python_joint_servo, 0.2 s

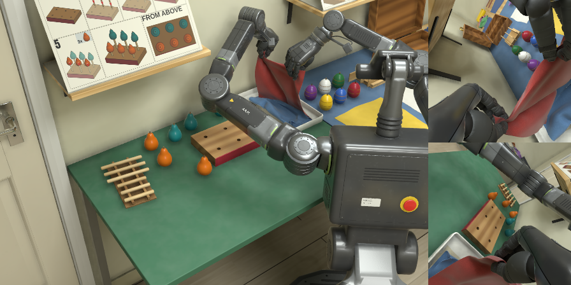R joints 129 -11 -82 50 132 -76 -70, 497 222 211, 23 19 -96, -63 78 0, 0, tips 16 42 125, 21 53 126, 4 49 127, -12 47 122, -28 48 110. L joints -51 124 96 80 100 -76 -31, 630 334 214, 25 21 -95, -63 78 0, 0, tips 15 -40 123, 22 -53 126, 4 -51 125, -13 -47 122, -27 -49 109. Torso joints 112. Base. Camera -990 395 1083, 78 6 -62, 7 -100 0
right.servo_j([2.247, -0.192, -1.435, 0.866, 2.307, -1.331, -1.223])
right.gripper.move(0.000)
right.move_thumb(0.016, 0.042, 0.125)
right.move_index(0.021, 0.053, 0.126)
right.move_middle(0.004, 0.049, 0.127)
right.move_ring(-0.012, 0.047, 0.122)
right.move_little(-0.028, 0.048, 0.110)
left.servo_j([-0.890, 2.162, 1.676, 1.394, 1.737, -1.318, -0.541])
left.gripper.move(0.000)
left.move_thumb(0.015, -0.040, 0.123)
left.move_index(0.022, -0.053, 0.126)
left.move_middle(0.004, -0.051, 0.125)
left.move_ring(-0.013, -0.047, 0.122)
left.move_little(-0.027, -0.049, 0.109)
torso.move(0.112)
base.move(0.000, 0.000, 0.000)

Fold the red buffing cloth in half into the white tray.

right.servo_j([2.253, -0.189, -1.431, 0.863, 2.308, -1.339, -1.222])
right.gripper.move(0.001)
right.move_thumb(0.018, 0.064, 0.116)
right.move_index(0.020, 0.039, 0.121)
right.move_middle(0.005, 0.042, 0.123)
right.move_ring(-0.012, 0.047, 0.121)
right.move_little(-0.028, 0.049, 0.110)
left.servo_j([-0.894, 2.161, 1.686, 1.382, 1.758, -1.304, -0.540])
left.move_thumb(0.017, -0.057, 0.116)
left.move_index(0.020, -0.040, 0.121)
left.move_middle(0.004, -0.046, 0.122)
left.move_ring(-0.013, -0.048, 0.122)
